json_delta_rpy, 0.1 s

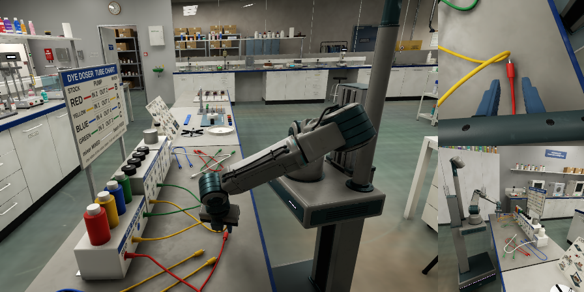R 433 176 66, -20 -41 -89, -90 45 0, 31. Base. Camera 581 835 599, -20 -91 -35, -97 22 -3

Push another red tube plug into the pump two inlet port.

{"arm": {"position": {"x": -1.0, "y": -1.8, "z": -13.2}, "rotation": {"roll": -0.9, "pitch": 0.2, "yaw": 0.1}}}
